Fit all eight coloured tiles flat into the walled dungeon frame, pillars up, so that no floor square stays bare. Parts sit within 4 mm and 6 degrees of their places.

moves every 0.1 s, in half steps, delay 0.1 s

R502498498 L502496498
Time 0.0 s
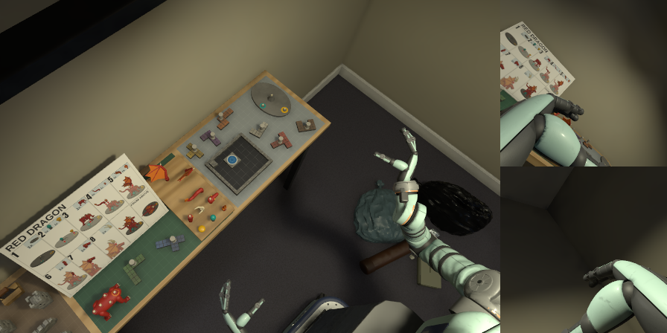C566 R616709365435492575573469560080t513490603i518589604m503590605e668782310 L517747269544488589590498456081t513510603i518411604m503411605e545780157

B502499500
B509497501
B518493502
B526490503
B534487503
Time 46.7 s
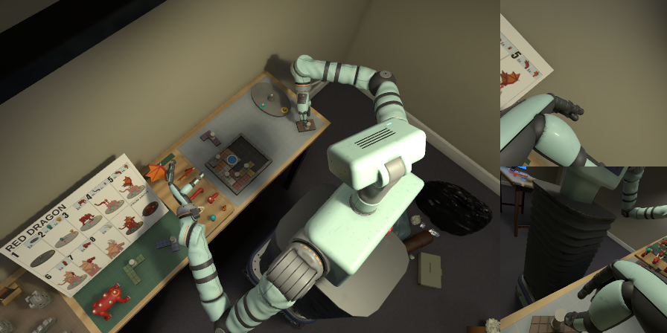C566 R581793437536593488469500405013t512522605i512558606m506537562e635739439 L472747358537489592593498462081t513510603i518411604m503411605e508780248

hold
hold
R502500498
R504512498
R506526496
R508536495
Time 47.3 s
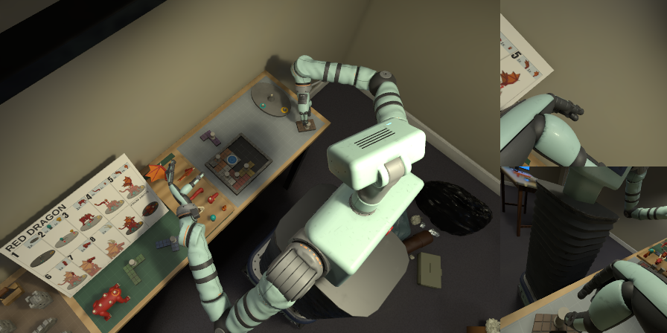C566 R581795437536593488470500405013t512522605i512558606m506537562e635740438 L472747358537488592592498462081t513510603i518411604m503411605e508780248

R510540495t500504500i500495500
R508534495t500507500i501493500
R506526496i501492500
R504512498t500506499i501492499
Rt500506499
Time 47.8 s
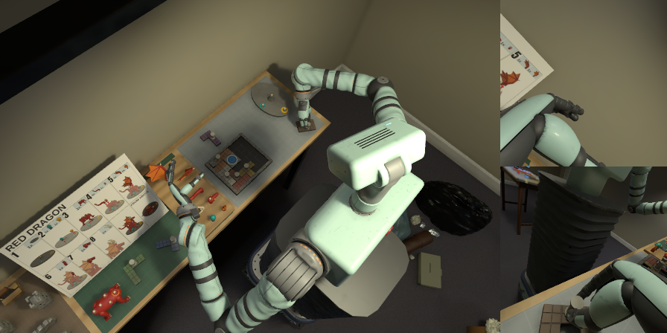C566 R583804436536593488469500405006t512526605i513553606m506537562e635745437 L472747358537489592593498462081t513510603i518411604m503411605e508780248

R502498498i501495498
Rt501509497i502491497m500500498
Rt501512496i502488496m500500497
hold
R500494498500502500500m500500497
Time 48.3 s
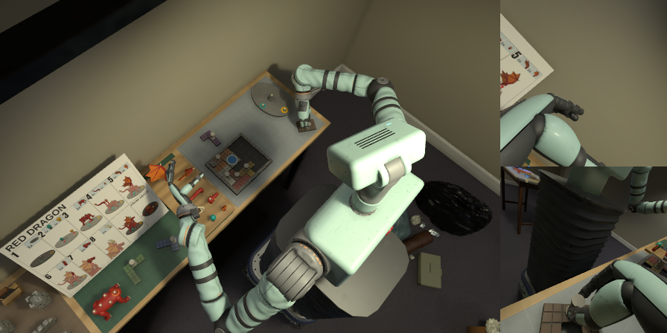C566 R583805436536593488469500405002t513528605i514550606m506537561e635746436 L472747358537488592593498462081t513510603i518411604m503411605e508780248

R498482498500504500500t501509497i501490496
R494468496500508500500i501490497m500500497
R477468490500526500500t501508497i501491497
R457476487500544500500m500500497
R449482486500554500500t501508498
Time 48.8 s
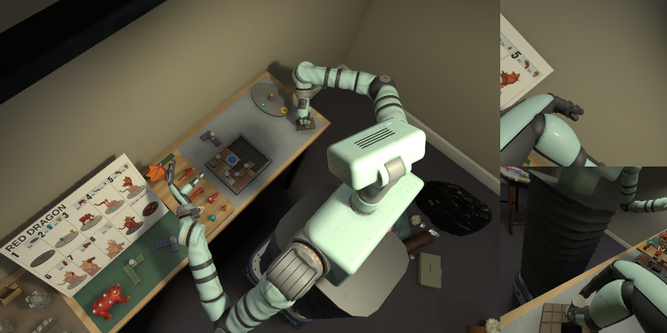C566 R580800435535593485460500408002t512528604i513550606m506537557e637743437 L472747358537488592592498462081t513510603i518411604m503411605e508780248

R445484484500560502500i501492497m500500498
R443486482500562502500m500500498
R445486482500560502500
R445488482500560502500
R445492482500562500500i501493498
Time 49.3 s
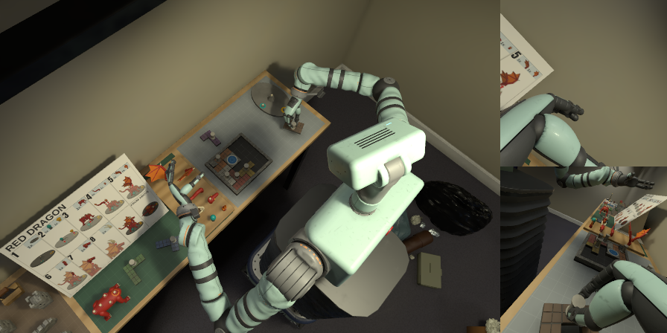C566 R566797431524592470422500438003t512528605i513549605m506537554e640744436 L472747358537488592592498462081t513510603i518411604m503411605e508780248

R445494482500562500500
R445494480502560502500
R445496480502560502500
R445498480500562502500
R445496480500562502500
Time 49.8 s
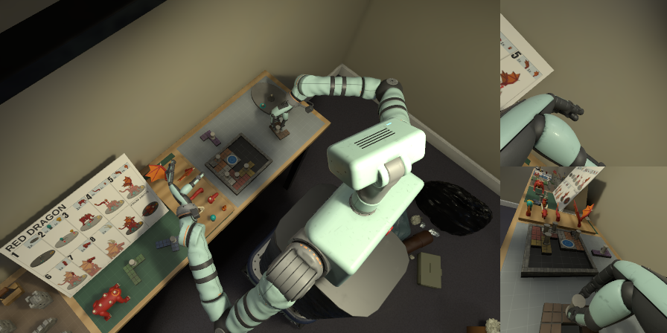C566 R549796426502593463400501496003t512528605i513550606m506537553e642745435 L472747358537488592593498462081t513510603i518411604m503411605e508780248

R444496478500560502500
R444496478502560502500
R444498478502562500500
R444496478502562502500
R444496478502562502500
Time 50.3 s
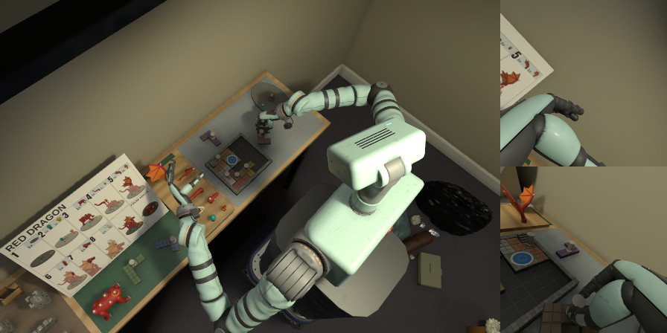C566 R533796421482593467414501551003t512528605i513550606m506537553e634751434 L472747358537488592593497462081t513510603i518411604m503411605e508780248

R443496480502562502500
R443496480502562502500
R444498478502560500500
R449500480502554500500
R467508485502538500500
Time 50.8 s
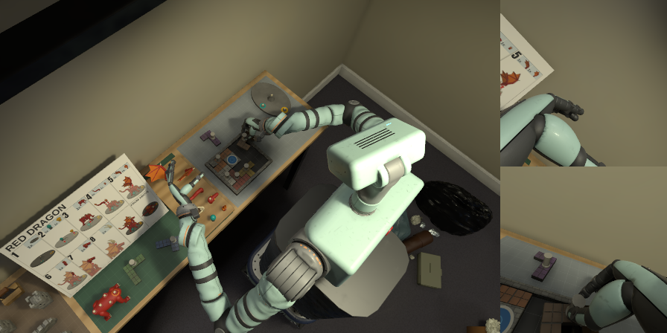C566 R517796416466593483455500589003t512528605i513550606m506537553e613767424 L472747358537488592593497462081t513510603i518411604m503411605e508780248

R483516491502520500500
R494512496502508500500
hold
hold
hold
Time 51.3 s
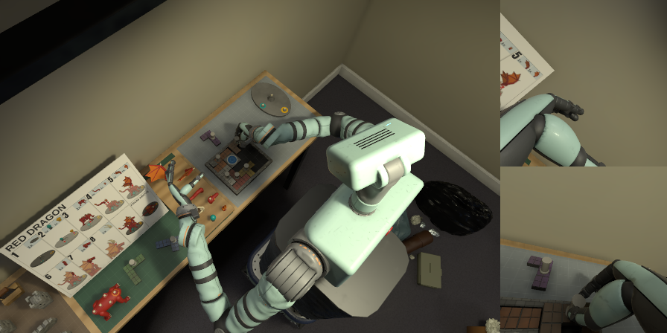C566 R511799414464593490473500596003t512528605i513550606m506537553e604772417 L472747358537488592593497462081t513510603i518411604m503411605e508780248

hold
R504498498500498500500
R506500496500496500500
hold
R502502500
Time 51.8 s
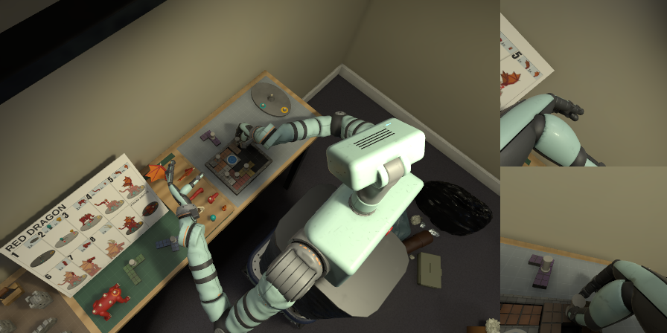C566 R512799413464593490471499596003t512528605i513550606m506537553e605772417 L472747358537488592593497462081t513510603i518411604m503411605e508780248

R502502500
R502502498
R502504498
R502504500
R502502500
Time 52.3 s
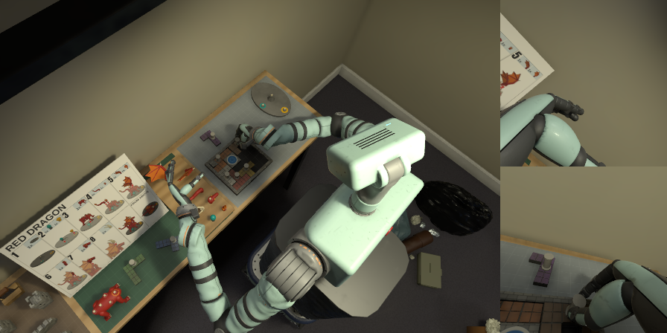C566 R512801413464593490471499596002t512528605i513550606m506537553e605772417 L472747358537488592593497462081t513510603i518411604m503411605e508780248

hold
R502498498
hold
hold
R502494498
